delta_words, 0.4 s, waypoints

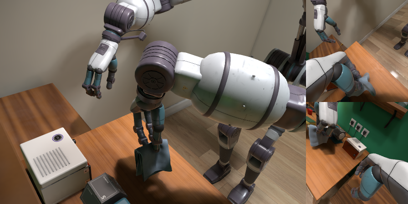R -130 505 708, 0 100 -2, -51 -2 -86, 45, tips 21 25 153, 30 91 155, 6 91 154. L 44 494 459, 21 92 -34, 46 -40 -79, 5, tips 21 -37 154, 30 -62 155, 6 -63 154. Camera 1377, 6 61 79, 100 -9 0

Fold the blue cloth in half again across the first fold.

R right 0t500500500i500499499m500500500 L right 0 tipaway 0 close 5t502485497i499508496m500503498
